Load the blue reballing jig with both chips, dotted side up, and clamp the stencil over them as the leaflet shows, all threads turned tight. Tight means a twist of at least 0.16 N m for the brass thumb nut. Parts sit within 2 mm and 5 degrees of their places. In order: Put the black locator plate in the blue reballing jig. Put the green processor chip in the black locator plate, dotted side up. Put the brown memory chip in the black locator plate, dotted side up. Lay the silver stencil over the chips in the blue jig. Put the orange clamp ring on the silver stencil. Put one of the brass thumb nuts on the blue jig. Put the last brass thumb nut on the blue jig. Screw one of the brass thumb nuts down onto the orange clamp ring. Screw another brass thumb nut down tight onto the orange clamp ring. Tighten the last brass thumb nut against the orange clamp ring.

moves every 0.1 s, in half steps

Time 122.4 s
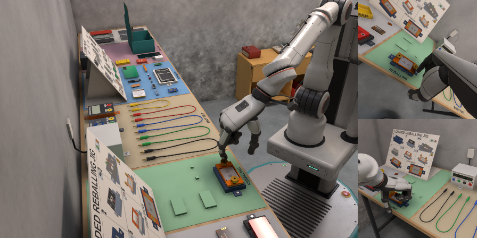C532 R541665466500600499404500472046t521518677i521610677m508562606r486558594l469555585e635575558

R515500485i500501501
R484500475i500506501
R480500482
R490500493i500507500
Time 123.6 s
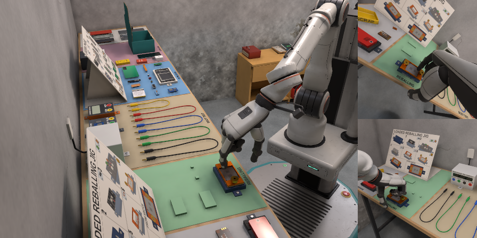C532 R539665455500600500404500472054t521518677i522625678m508562606r486558594l469555585e629574551

R455500503i499504499
R487500520i499490500
R518498530i499487500
R522498535i500490500
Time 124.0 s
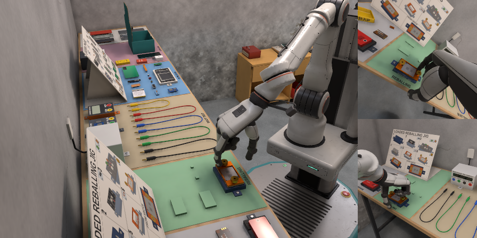C532 R537665459500600499404500472053t521518677i522624678m508562606r486558594l469555585e630574551

R509500534i500492500
R509502537i500486500
R518500535i500483500
R533500518i501483500
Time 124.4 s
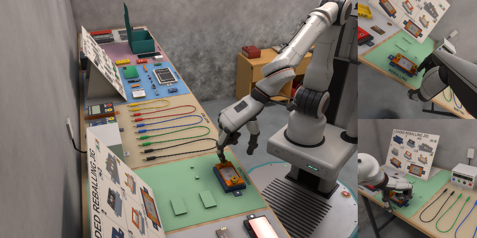C532 R540665466500600499404500472048t521518677i521612678m508562606r486558594l469555585e634575556

R541498500i501489500
R516500484i500502501
R485500474i500506501
R480500469i500506500
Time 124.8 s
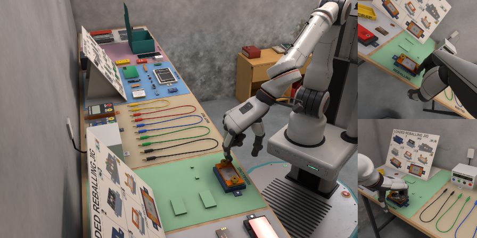C532 R542665463500600500404500472045t522518677i521607678m508562605r486558594l469555585e634575556

R491498466i500507500
R491500463i500513501
R481502467i500516501
R464502483i499519501
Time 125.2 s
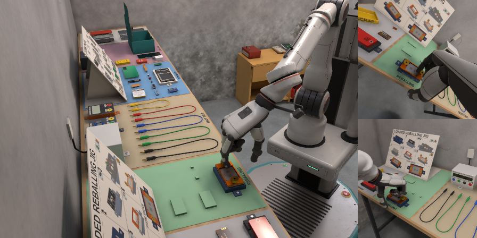C532 R539665455500600500404500472049t522518677i522615678m508562605r486558594l469555585e629574551

R455500503i499512500
R485500519i500499500
R519498528i500494500
R520498534
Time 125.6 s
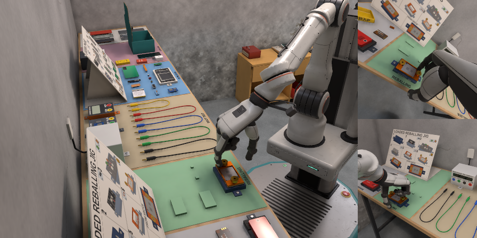C532 R537665459500600499404500472053t521518677i522623678m508562606r486558594l469555585e629574551

R509500537i500493500
R509500539i499487500
R519500533i500483500
R534500516i501484499
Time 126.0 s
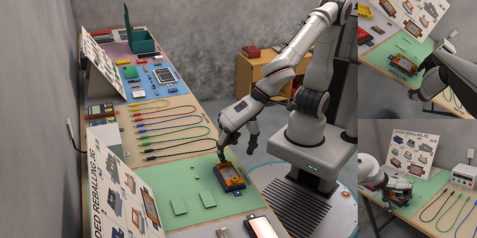C532 R540666466500600499404500472048t521518677i521612678m508562606r486558594l469555585e634575556

R541498500i501489499
R518498484i500502500
R485500474i500506501
R480502469
